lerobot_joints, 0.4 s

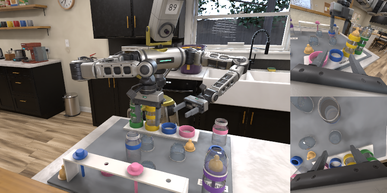R joints 94 60 -88 107 -86 95 101, 425 -275 115, -1 0 -100, -81 -58 1, 72. L joints 84 35 -115 114 -103 -14 -5, 380 -79 93, 14 -97 -17, -99 -14 -1, 68. Torso joints 455. Base. Camera 1025 -578 450, -85 42 -33, 45 90 -2
{"right_j1.pos": 94.0, "right_j2.pos": 60.1, "right_j3.pos": -88.4, "right_j4.pos": 106.6, "right_j5.pos": -86.3, "right_j6.pos": 94.5, "right_j7.pos": 101.2, "right_grip.pos": 65, "left_j1.pos": 83.6, "left_j2.pos": 35.5, "left_j3.pos": -115.2, "left_j4.pos": 113.6, "left_j5.pos": -102.6, "left_j6.pos": -14.0, "left_j7.pos": -5.1, "left_grip.pos": 62, "t1.pos": 455.4, "forward.pos": 0.0, "left.pos": 0.0, "turn_left.pos": 0.0}

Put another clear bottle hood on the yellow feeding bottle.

{"right_j1.pos": 90.7, "right_j2.pos": 59.4, "right_j3.pos": -89.5, "right_j4.pos": 100.6, "right_j5.pos": -89.2, "right_j6.pos": 90.8, "right_j7.pos": 89.4, "right_grip.pos": 65, "left_j1.pos": 85.4, "left_j2.pos": 35.5, "left_j3.pos": -117.2, "left_j4.pos": 113.3, "left_j5.pos": -104.8, "left_j6.pos": -15.6, "left_j7.pos": -1.9, "left_grip.pos": 62, "t1.pos": 455.4, "forward.pos": -0.1, "left.pos": -0.1, "turn_left.pos": 0.0}
